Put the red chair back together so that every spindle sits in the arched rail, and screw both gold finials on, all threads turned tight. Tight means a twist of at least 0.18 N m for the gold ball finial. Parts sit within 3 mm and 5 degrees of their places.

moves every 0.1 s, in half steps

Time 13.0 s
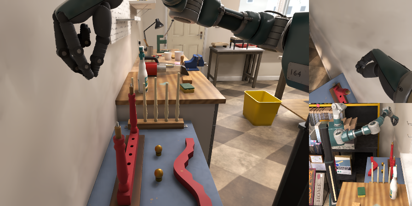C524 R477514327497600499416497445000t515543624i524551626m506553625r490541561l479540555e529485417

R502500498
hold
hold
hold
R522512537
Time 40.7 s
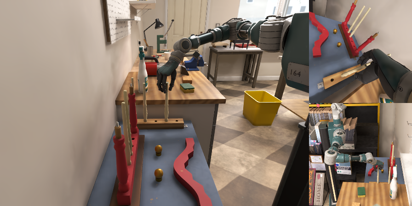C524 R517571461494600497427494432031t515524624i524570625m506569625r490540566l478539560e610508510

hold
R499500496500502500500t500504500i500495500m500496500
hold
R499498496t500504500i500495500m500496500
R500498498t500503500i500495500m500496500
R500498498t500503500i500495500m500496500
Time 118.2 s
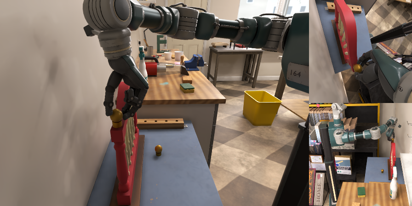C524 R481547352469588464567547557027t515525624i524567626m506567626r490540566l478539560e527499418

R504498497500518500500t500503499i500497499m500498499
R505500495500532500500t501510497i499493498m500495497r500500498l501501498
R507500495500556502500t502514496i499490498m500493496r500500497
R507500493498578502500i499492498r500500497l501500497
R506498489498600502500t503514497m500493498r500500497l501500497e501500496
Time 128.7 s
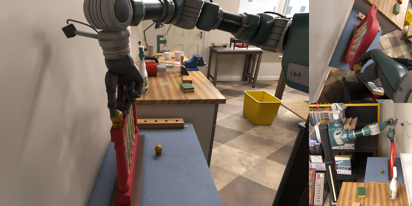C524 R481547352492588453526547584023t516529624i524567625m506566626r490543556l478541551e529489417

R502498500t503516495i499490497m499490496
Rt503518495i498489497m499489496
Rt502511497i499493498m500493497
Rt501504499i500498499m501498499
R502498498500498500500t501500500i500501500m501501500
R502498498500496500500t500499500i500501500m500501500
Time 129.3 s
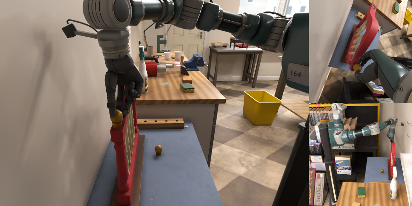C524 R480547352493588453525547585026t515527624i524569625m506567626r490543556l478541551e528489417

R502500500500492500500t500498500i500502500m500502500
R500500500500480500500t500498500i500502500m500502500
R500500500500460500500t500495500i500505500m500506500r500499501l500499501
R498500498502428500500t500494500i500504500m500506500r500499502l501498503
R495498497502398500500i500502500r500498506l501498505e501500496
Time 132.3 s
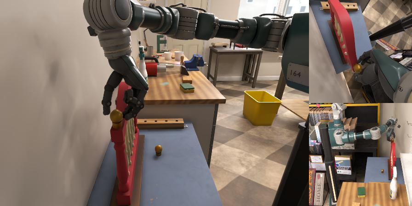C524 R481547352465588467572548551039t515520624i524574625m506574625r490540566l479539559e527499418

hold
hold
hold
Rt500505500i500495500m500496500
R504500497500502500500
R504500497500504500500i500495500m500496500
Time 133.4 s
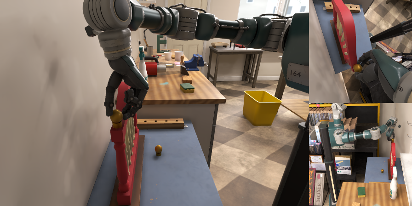C524 R481547352467588466570547553027t515526625i524568626m506566625r490540566l479539559e527499418

R505500495500554502500t501513497i499491498m500496498r500500499l500500499
R505498493498578500500t503524493i499487497m500491496r500500497l500500497e499500492
R506498489498600500500t504524492i498487496m500489495
R504498489498612502500t505525492i498486496m499488495r500500497l501501497
R502500489498620502500t505526491i497485495m499487495r500500497e502498498
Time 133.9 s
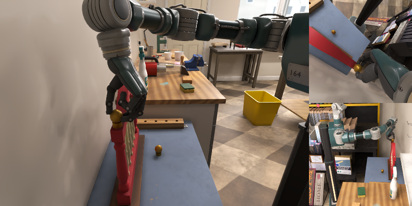C524 R481547351452588497588547494023t514528624i524566626m506566625r490540563l479539556e527500417

R500500490498622502500i497484495l501501498e501494496
R498498490498622502500t506529489m500486494r500500497l500500498e501494494
R497498492498622502500t506532487i498482494m500485493l500500498e501494496
R495498495498622502500t507533487m499484493r500501497l500500498e501492496
R495498497498622502500l500501498
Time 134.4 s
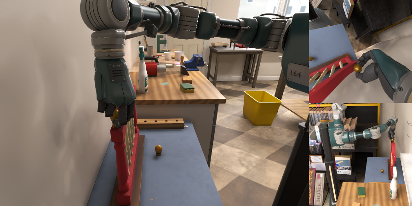C524 R480547350470588537545547424022t513528624i525565625m506566625r490540559l479540553e527498416

R494498499498622502500
R494498501498622502500r499501499l500501499e501488496
R492500503498622502500
R495500505500622502500e506482497
R495498509500622502500t508532487i496482494m501483492r500501499
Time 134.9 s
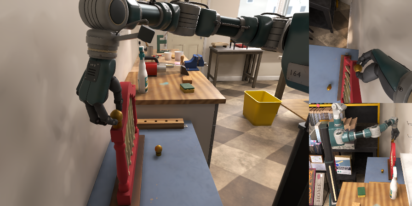C524 R479547350523588541446546430021t512529624i525565625m505566625r490541557l478542551e527495416

R498500511500620502500
R500500512500622502500
R502500512500614502500t512531487r500501499e503488495
R506500509500574500500
R507500503502530500500
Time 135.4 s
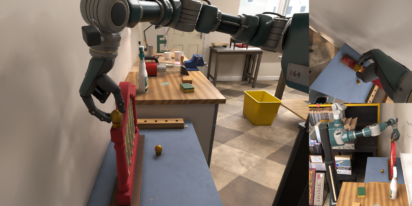C524 R479547351546589505411546502021t512530624i525566626m507567625r490543556l478542551e528491417

R506500501
hold
R506500501502506500500
R507500503500542500500
R507500507500574500500t512531487i496481493m498481491
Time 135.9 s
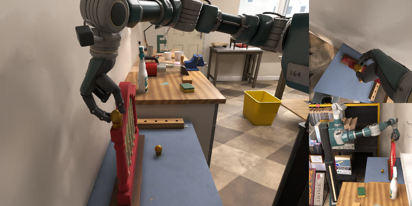C524 R479547351547588498413546514021t512530624i525566626m507566625r490543556l478542551e528491417

R507500505500562500500
hold
hold
hold
R509500503502526500500t514531487i496481493m501482492
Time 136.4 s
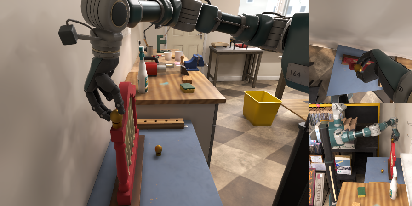C524 R479547351544588486419546537021t512530624i525565626m504566625r490543556l478542551e528491417

R509500503502548500500e503496493
R509500503502540498500
hold
R506500499
Rt515532486i496481493m499481491
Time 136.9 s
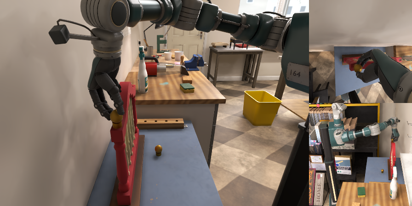C524 R479547352541588476430547554021t512530624i525565625m506566625r490543556l478542551e528490417

R506500499500504500500
R508500501500526500500
R508500501500546500500
R508500501502538498500t516531487i496480493
R506500499
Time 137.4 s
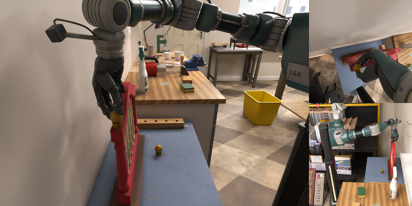C524 R479547352534588468444547568020t512530624i525565626m505565625r490543556l478542551e528490417

Rt517531486
hold
R503502495500504500500
R506502497500516500500
R506502497500528500500
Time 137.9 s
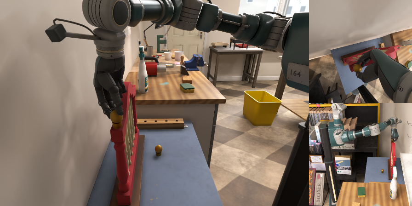C524 R479547352531588466448546572020t513530624i525565626m505564625r490543556l478542551e528490417

R506502497500524498500t517532486m501484492
hold
R505502495
hold
Rt513525491i496485495m499487494
Rt505509498i498495499m500495498
R505502495500502498500t500499500i500501500m500501500
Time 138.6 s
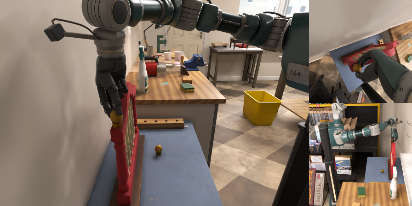C524 R479547352529588463454547576022t513529624i525566626m506565625r490543556l478542551e528490417

R505502495t500499500m500501500
Rt501498500i500501500m500502500
R505492495t501498500i500502500m500502500
R506478497500498502500t501494500i500505500m500505500r500499501l500499501e503486495
R508454499t501490500i499510499m500512500r500499502l500499504e508474497
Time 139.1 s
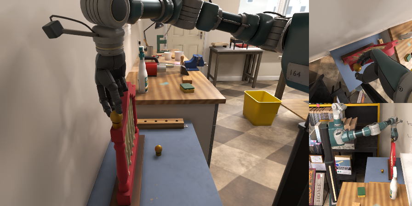C524 R480544351529588463455547576033t514523624i525571626m506571625r490542556l478541552e528489417

R517436505500496500500t501487500i498514498m500515499r500498506l500499503e509468505
R542444522500484500500t501491500i499509499m500508500r500499504l501499505e506468539
R567466538500468498500i499503500l501499504
R585488549500450498500i500499501m500498500r500500502l501499504
R591498550502438498500m500499500l500500502
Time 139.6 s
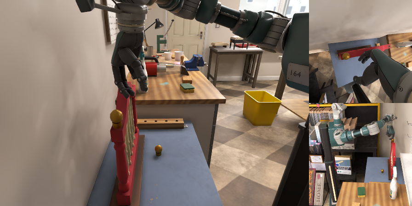C524 R494535360538588472436547561054t515513624i524582625m506581625r490541562l479539558e530482430

R591506550502432500500r500500502l500500502e514496589
R587516553502430500500r500500502e516504585
R576532559500430498500r500500502e516518585
R558550561500432498500r500500502e515532581
R536568561502432498500
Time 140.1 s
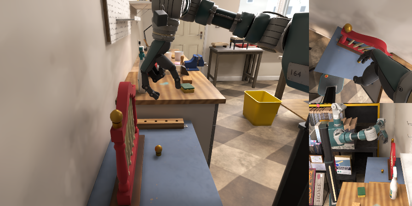C524 R512543377546589499412546514054t515512624i524581626m506581625r490541565l478539560e535484453

R517582558502432498500
R502590552502432498500
R492592550502432500500
R488592549500430500500e513546541
R488592549500430500500
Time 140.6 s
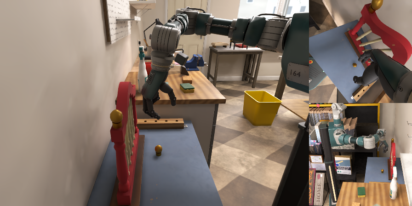C524 R511566391539588527421547461054t515512624i524581626m506581625r490541565l478539560e537497465

R488592549500432502500
R488592549500432502500
R489592544500432500500
R492594540500432500500e508538515
R497594529500432500500e503534504
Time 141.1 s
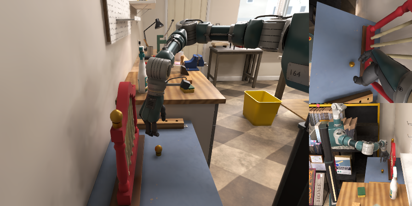C524 R506590403517588544457547423054t515512624i524581626m506581625r490541565l478539560e540508472

R499592518500436502500
R501578508500460502500
R503560504500484502500
R502532500
R504512499500500500500
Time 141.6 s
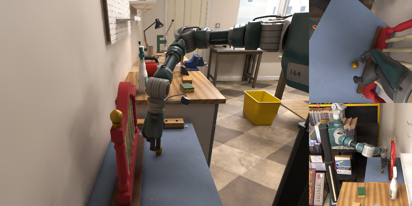C524 R506606405505588547476547415054t515512624i524581626m506581625r490541565l478539560e539516470

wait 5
R502498498
hold
R502498498
R502498498
hold
R502500498
R504516497
R505532495
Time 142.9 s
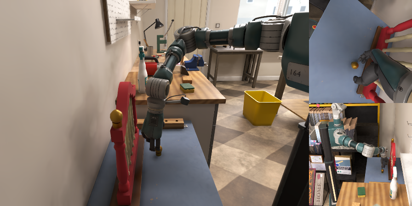C524 R505606405505588547476547415054t515512624i524581626m506581625r490541565l478539560e539517470

R505538495
R504532497
R504530499
R502528500e497510492
R502518500e497504494
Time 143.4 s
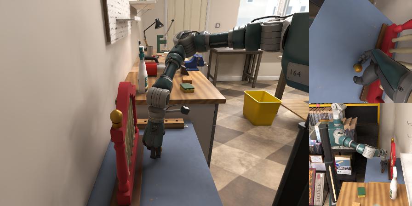C524 R506615404506588547476547415054t515512624i524581626m506581625r490541565l478539560e538521467

hold
hold
hold
Rt500505500i500495500m500495500
R502498498500502502500
Rt500505500i500495500m500495500
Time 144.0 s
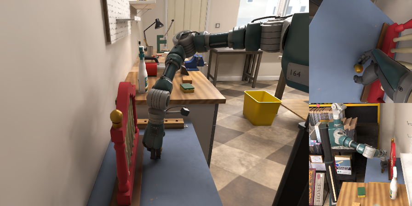C524 R506616405506588547476547415049t515515624i524578626m506578625r490541565l478539560e538521467

Rt500504500i500495500m500495500
Rt500504500i500494500m500495500
Rt500504500i500494500m500495500
Rt500504500i500494500m500495500
Rt500504500i500494500m500495500
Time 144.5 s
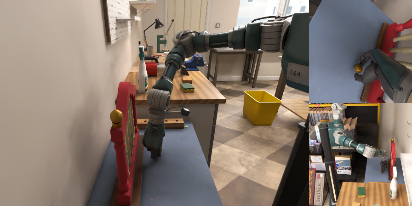C524 R506616404505588547475547415033t515522624i524569626m506570625r490541565l478539560e538521467

Rt500504500i500494500m500495500
Rt500504500i500496500m500495500
R502494500t500499500i500500499m500495500
R502484500500498498500t500504499i499497499m500499499l500500499
R502460500t501509498i499495498m500498498r500500498l501500497
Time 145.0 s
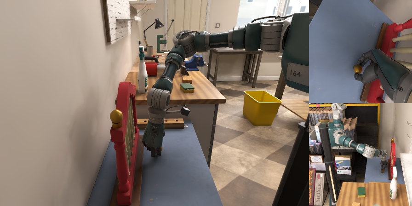C524 R506615405506588547476547415027t515523624i524565625m506564625r490541565l478539560e538520467

R502438500t500505499i499497499m500500499r500500497
R505418503t500502500i500498500r500500497l501500497
R506406511t500501500m500499500r500500497e517456532
R505396519t500502501m500497501r500500503l500500503e520450535
R506392523i500497501
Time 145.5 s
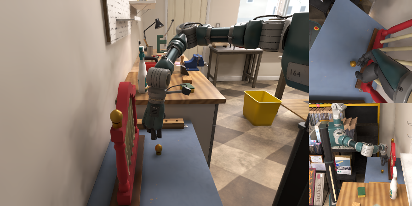C524 R506594407505588547476546415018t515529624i524561625m506563625r490540563l479539557e542511474

R506390525t500503501m500496501
R506388525t500504500i500496500m500495500
R507420517t500505500i500494500m500495500
R505464505t500505500i500494500m500495500
Rt500505500i500494500m500495500
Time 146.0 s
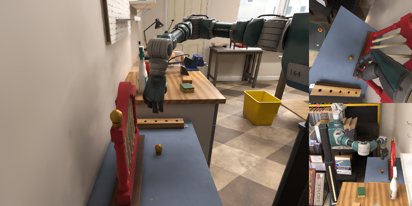C524 R508573413505588547476546415007t516534624i524555626m506556625r490541566l479539560e548504481

Rt499505500m500495500
Rt499505500
Rt500505500
R502516489t500496500i500510501m500507500
R498548474t500489500i500513500m500514500
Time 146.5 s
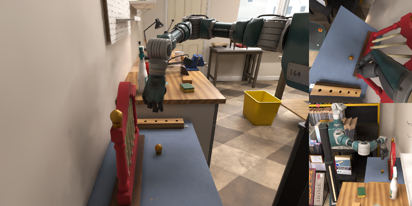C524 R507574412505588547476547415000t515540625i524553626m506553626r490541566l479539560e547504480

R497578468t500484500i500517500m500517500
R496592472t500482500i500518499m500517500
R499594484t500482500i500517500m500517500e482534477
R501592492e484534476
R501582496i500506500e489534482
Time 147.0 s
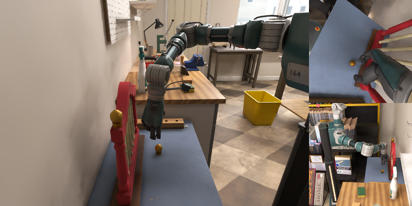C524 R506596406506588547476547415049t515515625i524579626m506579626r490541566l479539560e541512473

R502566498e492528485
R504542499e497522492
R504518499e500512498
Re500500500
hold
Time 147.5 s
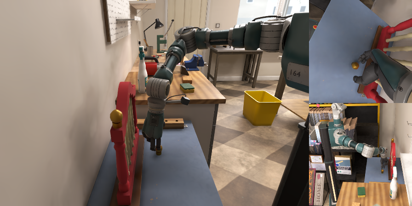C524 R506606406506588547476547415053t515513625i524581626m506581626r490541566l479539560e540516471

hold
hold
R502516498
R504530497
R504536499
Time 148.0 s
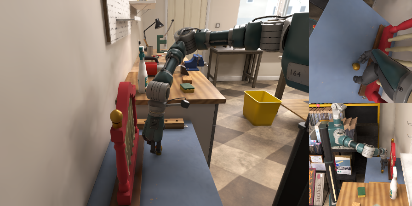C524 R506610406506588547476547415053t515513625i524581626m506581626r490541566l479539560e539518470

R504532499
R504530499
R504526499
R502514498
R502506500
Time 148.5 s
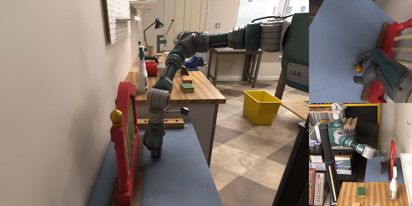C524 R506616406506588547476547415053t515513625i524581626m506581626r490541566l479539560e539521468

hold
hold
Rt500505500i500497500m500497500
R502498498502502502500t500507500i500495500m500495500
Rt500507500i500495500m500495500
Rt500505500i500494500m500494500
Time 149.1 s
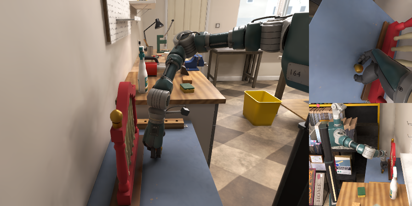C524 R506616406506588547475547415044t515518625i524577626m506577626r490541566l479539560e538521468

Rt500505500i500494500m500494500
Rt500505500i500493500m500494500
Rt500505500i500493500m500494500
Rt500506500i500493500m500494500
Rt500501500m500494500
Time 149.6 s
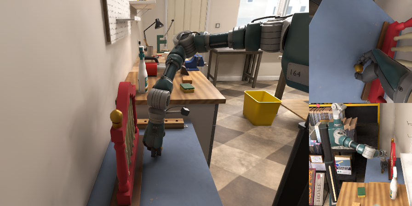C524 R506616406506588547475547415028t515524625i524567626m506568626r490541566l479539560e538521468

Rt500506499i499497499m500498499
Rt501511497i499496498m500498498r500500497l500500498
Rt501513497m500498498
Rt501512497i500494498m500495498r500500497l501500497
Ri499493499r500500497
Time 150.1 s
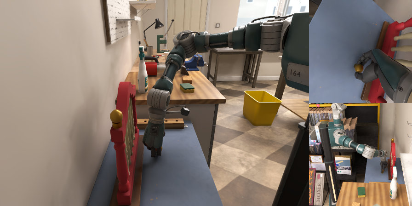C524 R506616406506588547475547415027t515526625i524567625m506568625r490541563l479539557e538521468

Rt501510498r500500497l501501498
Rr500500497l500500498
hold
R502492500r500501497l500500498
R504484499
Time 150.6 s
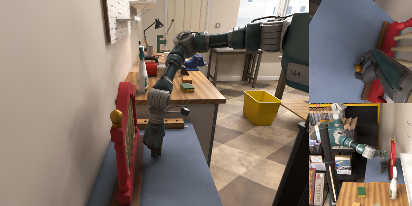C524 R506616406506588547475547415027t515526625i524567626m506568625r490540559l479539554e539521468

R504460497l500501498
R504438499r499501498l500501498
R503416504
R504406512e517454532
R505396517r500501499l500501499
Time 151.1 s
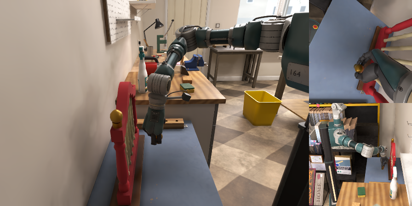C524 R506600407505588547475547415027t515526625i524567626m506568625r490542556l478541551e541514473

R505390521500500498500
R505388521
R506388523
R505388521e527462528
R506388523e526462524
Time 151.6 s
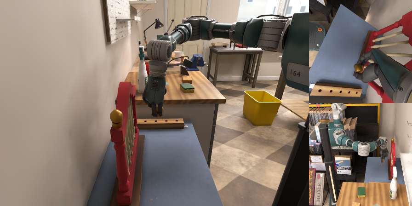C524 R507571414505588547476547415027t515526625i524567626m506568625r490543555l478542551e548504482

R504388524e524468521
R500390524e521472517
R478398528e511472506
R452410532e499476494
R424432532e485480480
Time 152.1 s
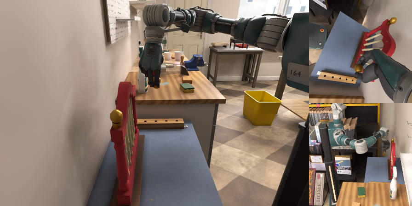C524 R503545421505588547476547415027t515526625i524567626m506568625r490543555l478542551e552496485

R410454533e475484470
R413478526e470488464
R424496518
R439510510
R452518506
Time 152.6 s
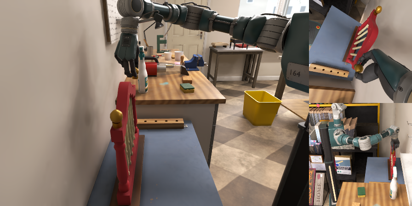C524 R483540427506588547476547415027t515526625i524567626m506568625r490543555l478542551e545494476

R474514500
hold
hold
hold
hold
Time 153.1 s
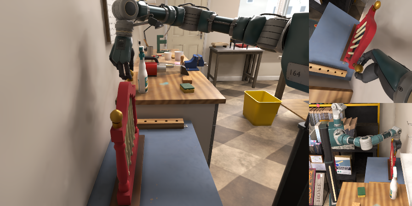C524 R478542428506588547476547415027t515526625i524567626m506568625r490543555l478542551e543494474

hold
R504502497
R506506499
R508508499
R508508499
